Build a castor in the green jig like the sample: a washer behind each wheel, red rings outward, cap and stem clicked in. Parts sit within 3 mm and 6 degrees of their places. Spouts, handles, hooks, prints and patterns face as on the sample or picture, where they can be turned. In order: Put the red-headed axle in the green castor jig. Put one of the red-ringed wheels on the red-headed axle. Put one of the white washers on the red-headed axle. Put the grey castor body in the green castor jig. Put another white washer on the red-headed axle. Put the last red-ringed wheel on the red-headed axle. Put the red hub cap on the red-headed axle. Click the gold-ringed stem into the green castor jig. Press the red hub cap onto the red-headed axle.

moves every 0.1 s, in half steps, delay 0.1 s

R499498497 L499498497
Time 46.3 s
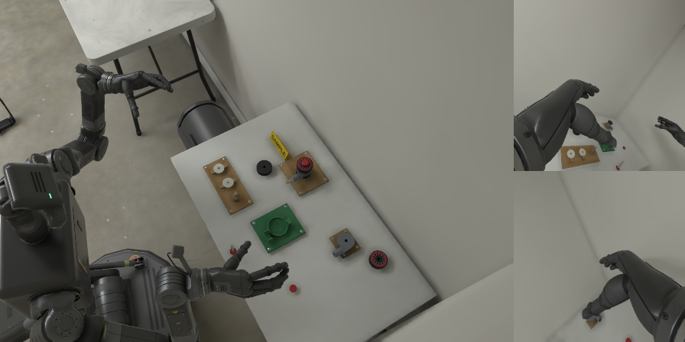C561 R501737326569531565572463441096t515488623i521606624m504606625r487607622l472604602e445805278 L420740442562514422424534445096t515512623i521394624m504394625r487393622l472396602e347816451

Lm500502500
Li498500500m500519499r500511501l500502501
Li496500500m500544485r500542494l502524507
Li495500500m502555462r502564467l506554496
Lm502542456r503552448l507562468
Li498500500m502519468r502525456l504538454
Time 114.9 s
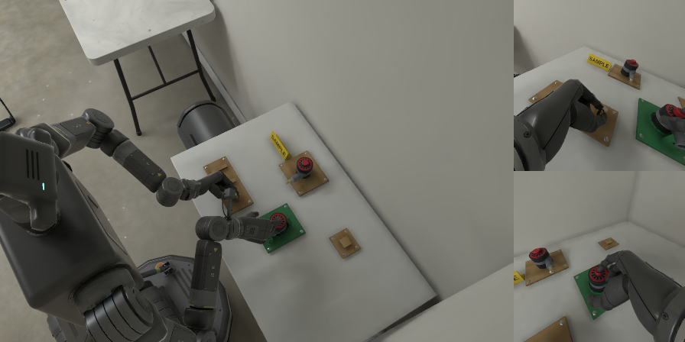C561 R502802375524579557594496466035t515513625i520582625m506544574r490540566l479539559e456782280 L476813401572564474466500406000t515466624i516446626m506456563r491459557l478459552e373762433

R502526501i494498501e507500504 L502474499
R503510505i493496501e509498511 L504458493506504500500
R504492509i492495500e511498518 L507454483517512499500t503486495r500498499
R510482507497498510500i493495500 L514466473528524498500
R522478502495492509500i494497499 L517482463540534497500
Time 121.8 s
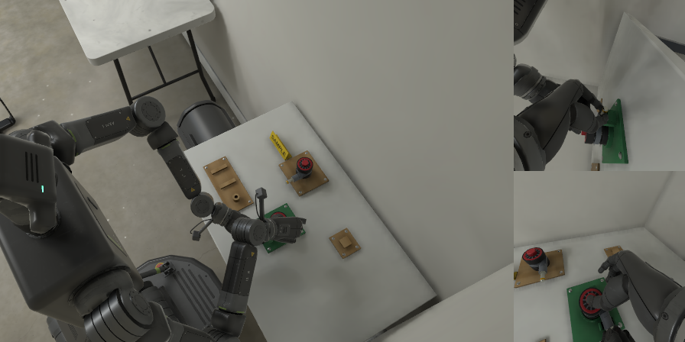C561 R520800374506585552599502486035t516512625i515580625m506544574r490540566l479539559e472776278 L500811363569571514449535579001t517467624i517447626m506455563r490457556l478458551e417741429

R497528495
Rt490510498
Rt490510498
R501528498
Rt490510499
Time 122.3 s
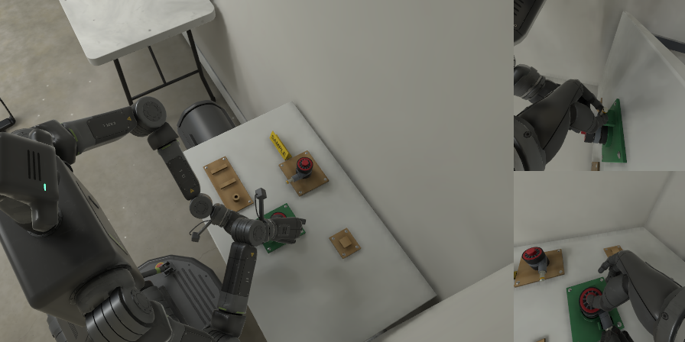C561 R519800374506585552599502486034t516513624i515580625m506544574r490540566l479539559e472776278 L500811363569571515448534578001t516467624i517447626m506455563r490457556l478458551e417742429

Lt501491497i502511496
L502500501t500498500i500502500
L500500500t500501500i500499500
Lt500501500i499498500
R501526498 L500500500t501501500i500498500
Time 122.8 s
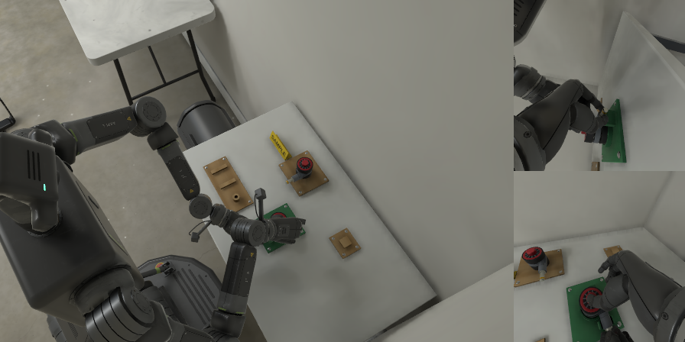C561 R519800373506585552599502486034t516513624i515580625m506544574r490540566l479539559e471776278 L499811362569571515448534578004t515469624i516446626m506455563r490457556l478458551e417742429

R499518496 L500500500t501502500i500498500
R500510494 L496496499t500507500i499490500m500501503r500502502l500501502
R501502496t490508499 L486486498t500512500i499484499m500503504r500501504l501502503
R502494499t491506499e506496502 L473470500t499515500i499482499m500501507r500502507l501502506
R501484498t493505499 L455450512t499509500m500500504l500501503
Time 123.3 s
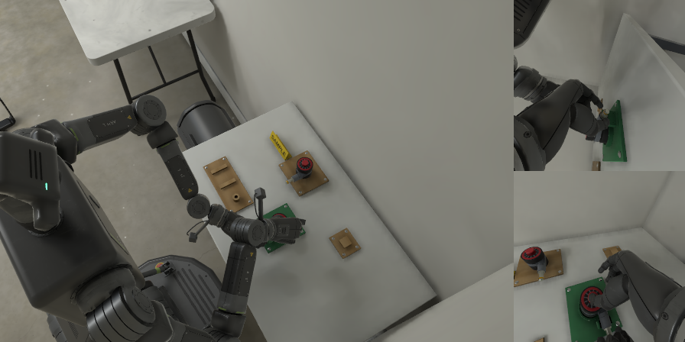C561 R519799373506586550599502485030t512517624i515580625m506544574r490540566l479539559e471776278 L497810362569571514448534578018t516478624i516434626m506457566r490458559l478460553e417741430

R503472490t497502500 L443438525t499503500m500499506r500500504e475446551
R512454474t505495501 L437432538t500498500m500500505r500500502l500500502
R524448455t508493501 L442438541m500500504r500500502
R529452442 L457454533
R528462441t504496500 L473472521r500500502l500500502
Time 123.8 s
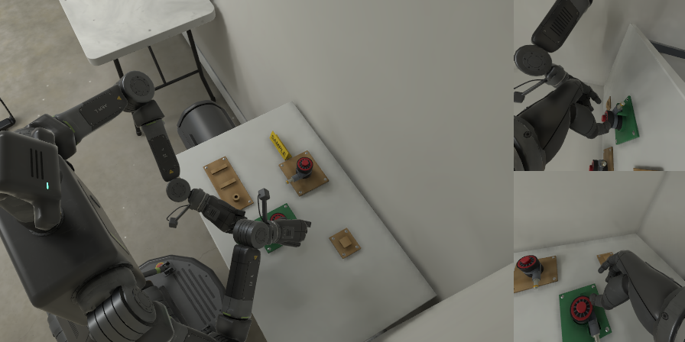C561 R523791367508587549599500485031t513516624i515580625m506544574r490540566l479539559e475773274 L484795369569571515448534578027t515482624i515425625m506457574r490459564l478460558e409730442

R524472455e516480461 L489486509r500501501
R514482473e512486474 Lr500501501
R505492489e507492490 Ll501501501
hold
hold
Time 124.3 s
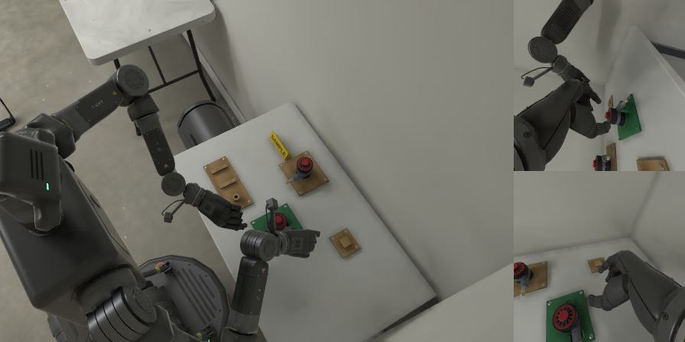C561 R527786359508587549599500485034t515513624i515580625m506544574r490540566l479539559e478770266 L482793371569571515448534578027t515482624i515425625m506457574r490460566l479461560e406727445

hold
hold
L496500499
R498498501 L494498500
L494498500
R496498501
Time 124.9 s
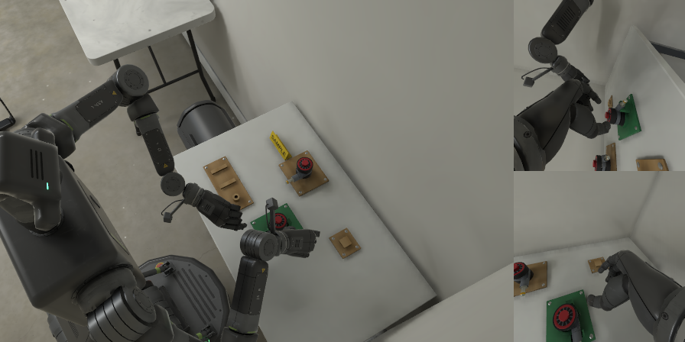C561 R527786359508587549599500485034t515513624i515580625m506544574r490540566l479539559e478770266 L481793371569571514448534578027t515482624i515425625m506457574r490460566l479461560e406727445

hold
hold
hold
hold
hold
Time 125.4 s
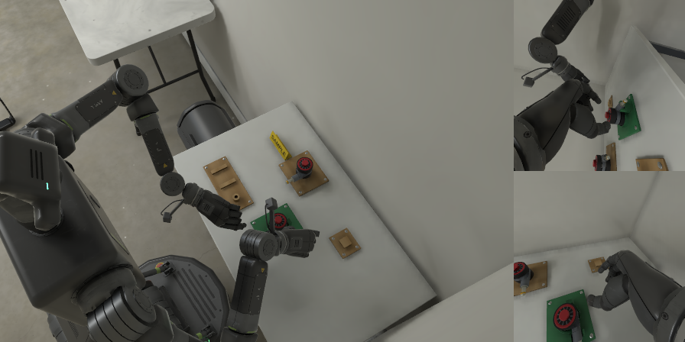C561 R527786359508587549599500485034t515513624i515580625m506544574r490540566l479539559e478770266 L481793371569571515448534578027t515482624i515425625m506457574r490460566l479461560e406727445

hold
hold
hold
hold
hold
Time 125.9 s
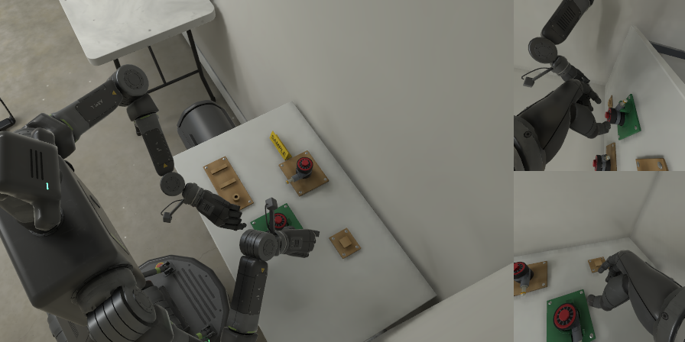C561 R527786359508587549599500485034t515513624i515580625m506544574r490540566l479539559e478770266 L481793371569571515448534578027t515482624i515425625m506457574r490460566l479461560e406727445

done
